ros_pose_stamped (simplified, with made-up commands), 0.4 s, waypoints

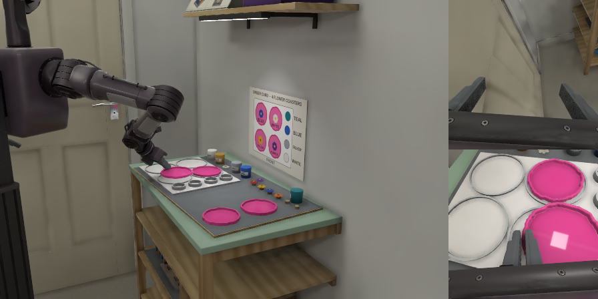R 465 -243 864, 71 -13 -69, -18 -98 0, 6. L 304 497 918, 78 -23 -58, -53 -74 -42, 110. Base. Camera -790 -1325 1389, 81 52 -27, 54 -84 0
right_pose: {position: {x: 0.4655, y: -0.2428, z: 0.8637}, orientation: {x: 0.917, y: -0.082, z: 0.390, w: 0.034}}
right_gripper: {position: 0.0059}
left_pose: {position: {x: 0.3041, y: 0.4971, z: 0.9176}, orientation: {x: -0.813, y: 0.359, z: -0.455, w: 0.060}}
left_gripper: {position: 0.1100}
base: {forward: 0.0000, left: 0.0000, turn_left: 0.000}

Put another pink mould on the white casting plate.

right_pose: {position: {x: 0.4737, y: -0.2236, z: 0.8503}, orientation: {x: 0.918, y: -0.066, z: 0.390, w: 0.028}}
right_gripper: {position: 0.0049}
left_pose: {position: {x: 0.3038, y: 0.4971, z: 0.9178}, orientation: {x: -0.813, y: 0.359, z: -0.455, w: 0.061}}
base: {forward: 0.0000, left: 0.0001, turn_left: 0.000}
